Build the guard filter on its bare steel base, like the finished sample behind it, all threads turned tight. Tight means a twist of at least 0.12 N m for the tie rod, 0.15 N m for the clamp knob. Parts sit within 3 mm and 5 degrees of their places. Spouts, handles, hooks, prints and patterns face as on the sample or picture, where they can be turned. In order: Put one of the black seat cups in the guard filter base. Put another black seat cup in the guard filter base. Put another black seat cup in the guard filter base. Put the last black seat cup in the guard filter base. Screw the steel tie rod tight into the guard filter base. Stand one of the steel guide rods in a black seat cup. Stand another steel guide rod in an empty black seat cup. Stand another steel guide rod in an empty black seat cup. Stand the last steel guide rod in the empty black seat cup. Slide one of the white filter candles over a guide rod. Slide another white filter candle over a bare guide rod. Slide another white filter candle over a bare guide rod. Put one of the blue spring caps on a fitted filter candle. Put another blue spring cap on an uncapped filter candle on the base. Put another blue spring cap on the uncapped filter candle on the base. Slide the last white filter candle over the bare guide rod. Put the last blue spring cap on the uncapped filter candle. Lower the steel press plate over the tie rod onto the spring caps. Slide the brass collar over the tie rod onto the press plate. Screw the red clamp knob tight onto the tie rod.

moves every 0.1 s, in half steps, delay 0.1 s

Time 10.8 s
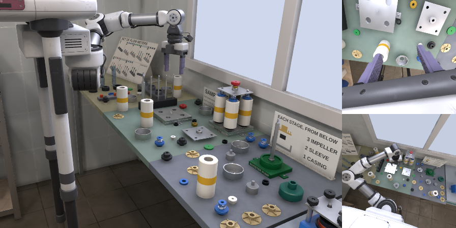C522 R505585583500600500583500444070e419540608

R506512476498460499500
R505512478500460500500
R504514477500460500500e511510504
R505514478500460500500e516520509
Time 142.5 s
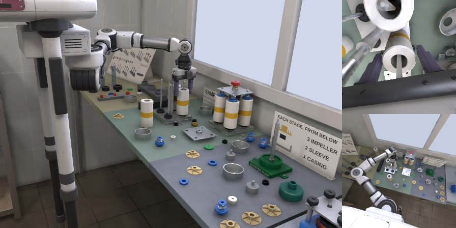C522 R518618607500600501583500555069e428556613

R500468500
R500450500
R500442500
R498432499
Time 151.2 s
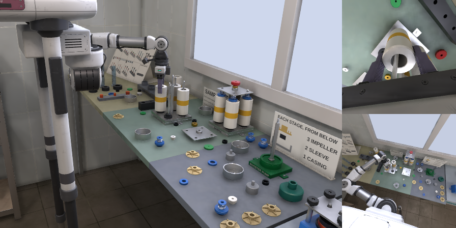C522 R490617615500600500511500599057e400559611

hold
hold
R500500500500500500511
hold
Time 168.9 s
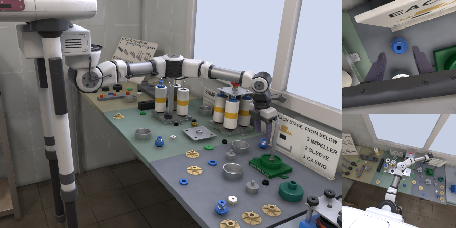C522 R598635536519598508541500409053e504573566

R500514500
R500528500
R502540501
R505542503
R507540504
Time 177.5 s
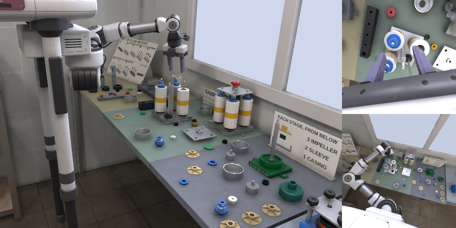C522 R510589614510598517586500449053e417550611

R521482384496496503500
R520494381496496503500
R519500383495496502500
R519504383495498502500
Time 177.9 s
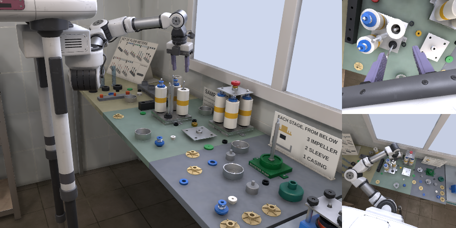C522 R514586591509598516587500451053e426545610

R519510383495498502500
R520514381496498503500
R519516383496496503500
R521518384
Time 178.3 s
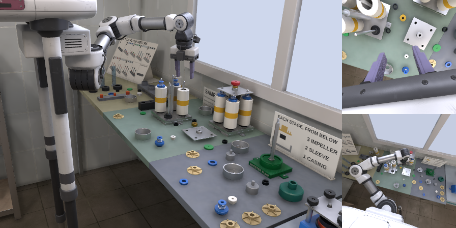C522 R518588568507599513588500453053e439541606

R520522385495498502500e585504479
R518524384495498502500e594522479
R518526384495496502500e596520471
R520526385e591502459
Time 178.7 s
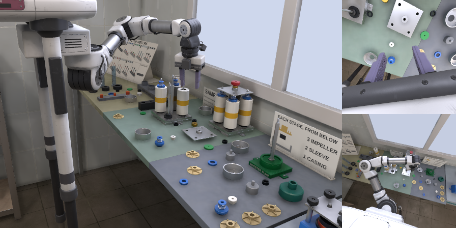C522 R521592545506599511589500455053e457543601

R520526385496498503500
R520528385495498502500
R520530385495496502500e595528445
R519532387e595538440
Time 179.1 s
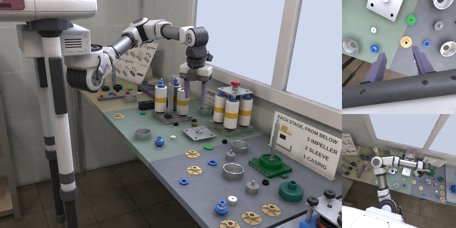C522 R525598522504600509590500457053e476543590

R517534386496498503500
R519534387496498500500
R519534387496496500500
R518536389496496500500
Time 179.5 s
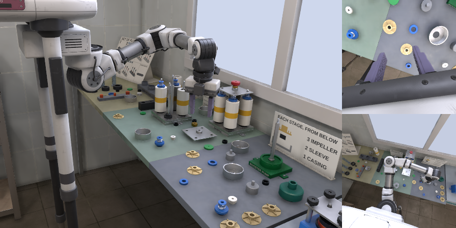C522 R529604499503600507591500459053e492548575

R518538389496498503500
R518538389496498503500
R518538389496498500500
R518540389496498500500
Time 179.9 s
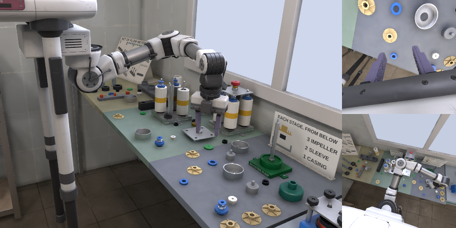C522 R533612477501600505592501461053e504551557

R520542390496498500500
R520544390496498500500
R519546392496496500500
R518548393
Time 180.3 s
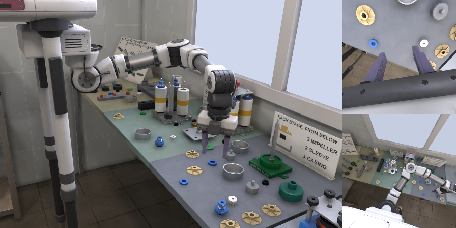C522 R537620454501600503593500462053e511558537

R518548398497498501500
R517548411497498501500
R514546430496498500500
R509540459
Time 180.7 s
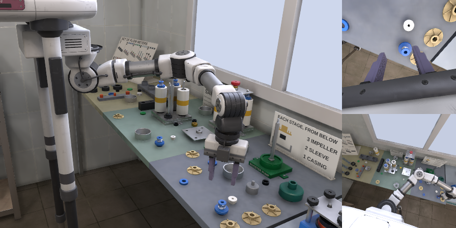C522 R540630435500600501593501464053e513565519

R505532482
R502520497
hold
hold
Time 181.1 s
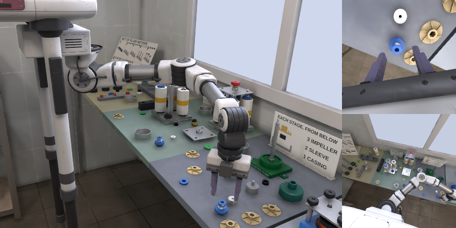C522 R541636431500600500593500464053e513567517

hold
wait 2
R500498500
hold
hold
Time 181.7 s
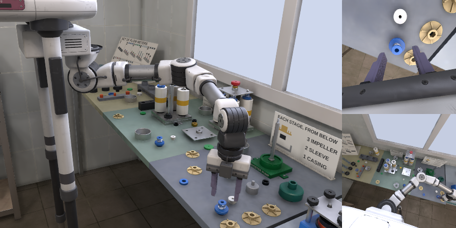C522 R541635431500600500593499464053e513567517

hold
R496514500
R490530501
R492540502
R497542501
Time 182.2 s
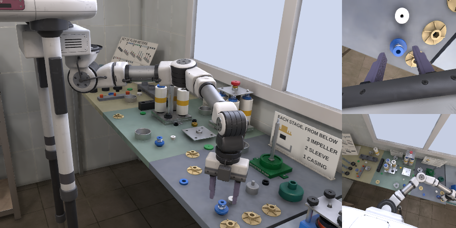C522 R539640431501600500593499464053e513569517

R500540500
R500534500
R500520500
hold
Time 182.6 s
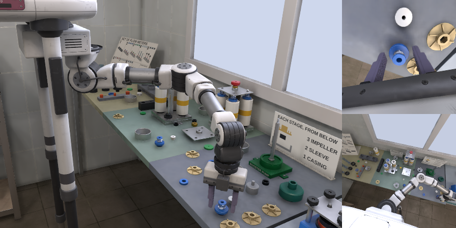C522 R539647431500600500593500464053e513573517

hold
R500500500500500500482
hold
hold
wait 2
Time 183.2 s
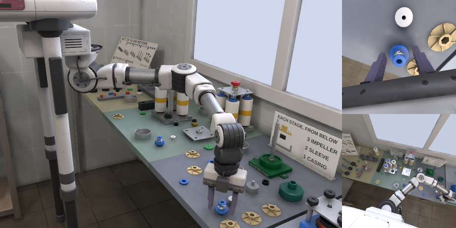C522 R539647431500600500593499464040e513573517

hold
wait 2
R500484500
R500466500
R500444500
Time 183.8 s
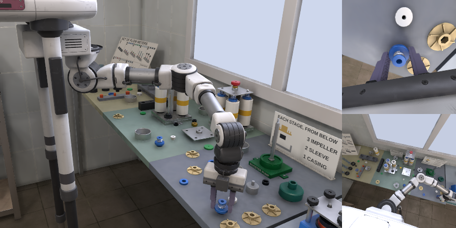C522 R539644431500600500593499464039e513571517

R500434500
R500430500
R500440500
R500462500
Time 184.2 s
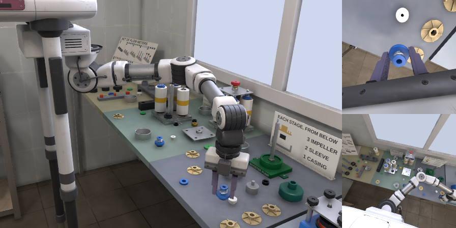C522 R539631431501600500593499464039e513565518

hold
hold
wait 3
R500502500
hold
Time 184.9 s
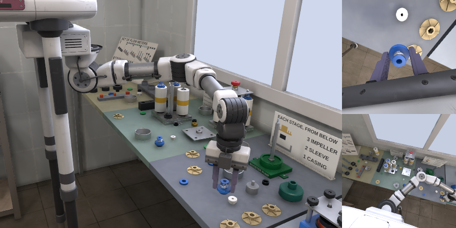C522 R539629431500600500593500464039e512564518

hold
hold
B500502500
B500505500
B500511500
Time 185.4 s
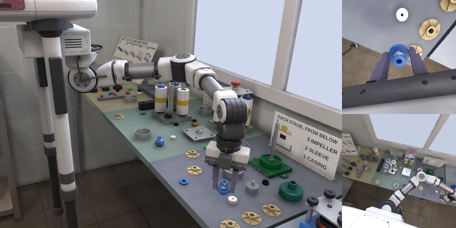C522 R539630432500600500593500464039e512564518

B499517500
B499523500
B499528501
B500533501
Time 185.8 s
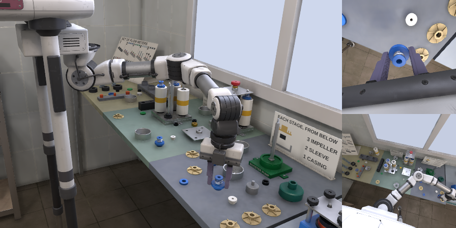C522 R535630439500600500593500464039e508564525

R500500500 B500537501
B499540500
B499543500
B499545500
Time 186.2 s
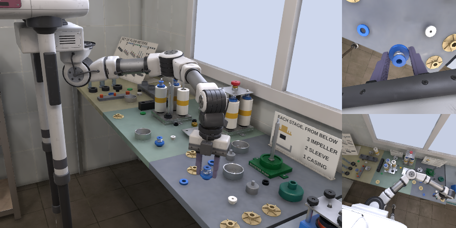C522 R527630453500600500593500464039e500564539

B499546501
B499545501
B499545501
B499543500
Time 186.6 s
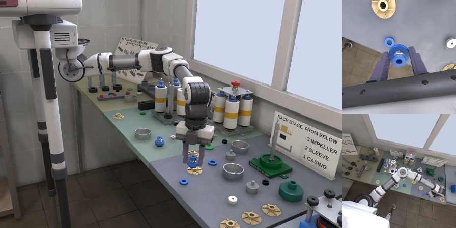C522 R518630469501600500593499464039e491564555

B499541500
B500538500
B500534501
B500529501
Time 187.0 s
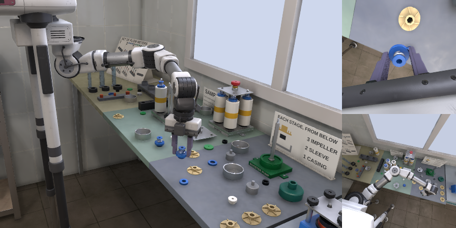C522 R510630483501600500593499465039e483564569

B499524501
B499519500
B499513500
B500507500
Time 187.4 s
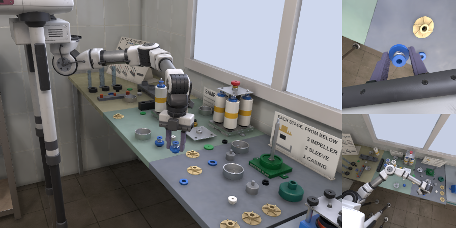C522 R506629490501600500594499465039e478564576

hold
hold
hold
hold
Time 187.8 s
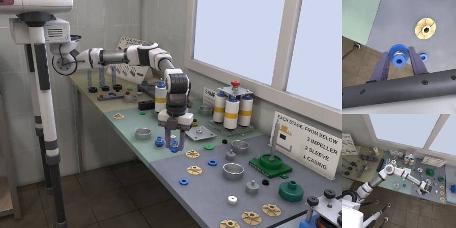C522 R506630491500600500594500465039e478564577

R499498502
R501486510
R502470524
R505456544
R506450563
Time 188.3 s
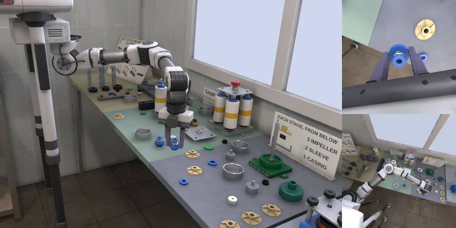C522 R506626494501600500594499465039e478561581

R509446581
R511446595
R509446602
R511450603
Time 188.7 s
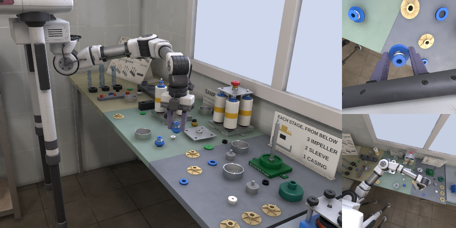C522 R508615510501600499594499465039e476555598

R511452603
R510456604
R509456606
R511458607
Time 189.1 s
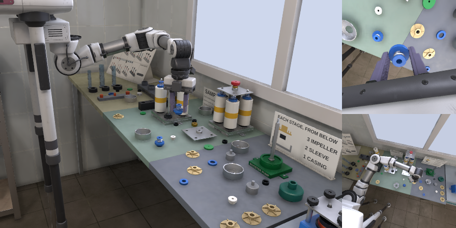C522 R510606531501600500594499465039e469550615

R512458605
R512460605
R511462607
R510464609
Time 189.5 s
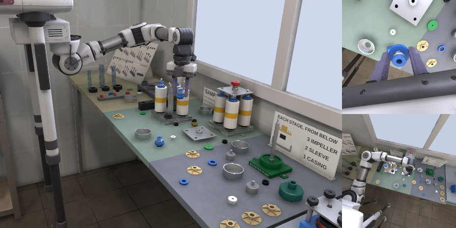C522 R512597552500600499594499465039e461548630

R510464609
R512466610
R512468610
R512470610
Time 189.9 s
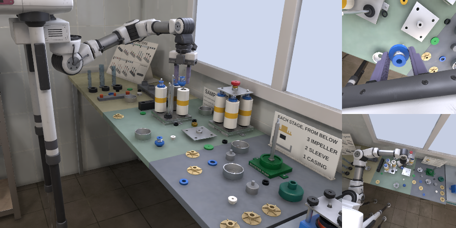C522 R514590574500600499594499465039e452546641

R512474610
R513478608
R510486597
R508494580
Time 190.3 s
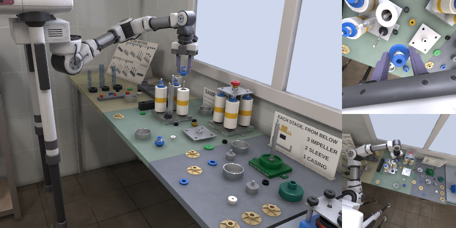C522 R516585596500600499594500465039e444547649

R504504558
R504510537
R504510518
hold
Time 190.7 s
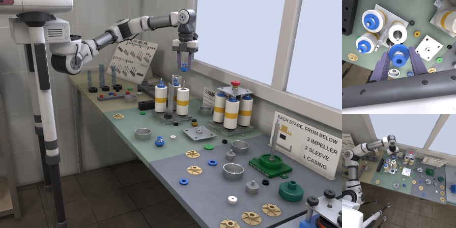C522 R517586607500600499594500465039e441548651

R500500500501502498500
hold
R500500500500500500500
R500506500
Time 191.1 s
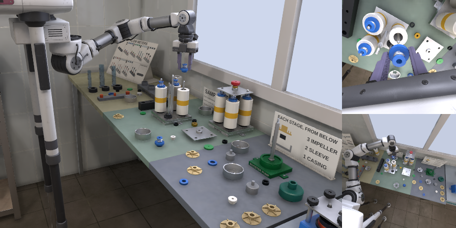C522 R518586607501600500593499464039e441548651

R499520502
R501534503
R501548503
R502550501
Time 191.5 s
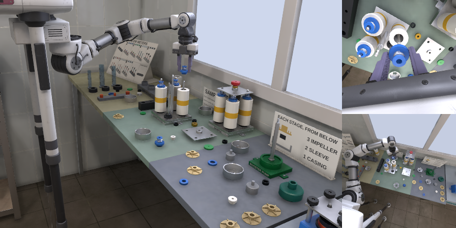C522 R518591608500600500593500464039e441551653

R500544500
R500534500
R500532500
R500534500
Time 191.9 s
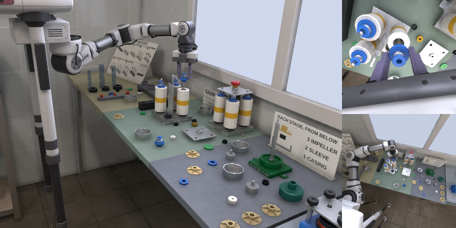C522 R518599608500600500593500464039e441555654

R500536500
R500532500
R500528500
R500524500
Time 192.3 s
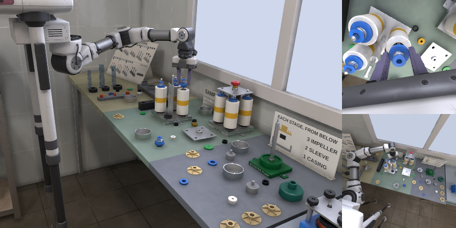C522 R518606608500600500593500464039e441558655

R500522500
R500516500
hold
R500502500
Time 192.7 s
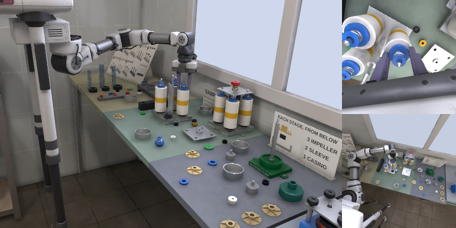C522 R518610608500600500593500464039e441559655

hold
hold
R500500500500500500511
hold
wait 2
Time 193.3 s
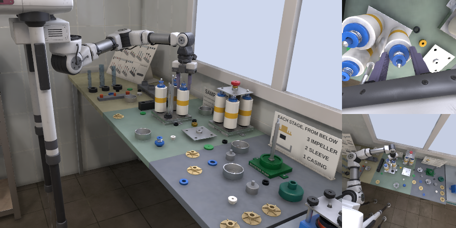C522 R518610608500600500593500464050e441560655

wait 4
R500484500
R500466500
R500446500
R500436500500500500520
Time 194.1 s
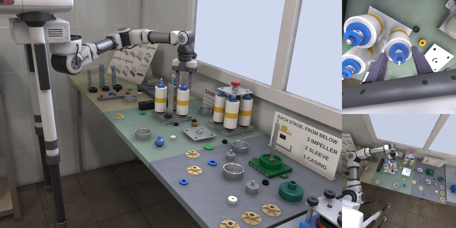C522 R518606608500600500593499464050e441557655

R499426502
R500422504
R497434533500502500500
R496452564503504499500
